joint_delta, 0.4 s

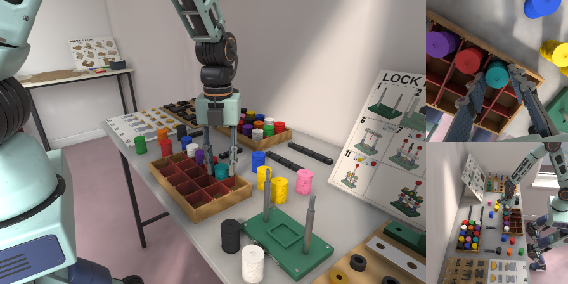R joints 18 29 31 121 -25 36 -21, 433 59 841, -1 0 -100, 78 -62 0, 41. Torso joints 312. Base. Camera 168 -449 1184, 39 81 -43, 89 -46 -5

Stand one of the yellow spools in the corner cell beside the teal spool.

R505494506498507508494507 B500500500
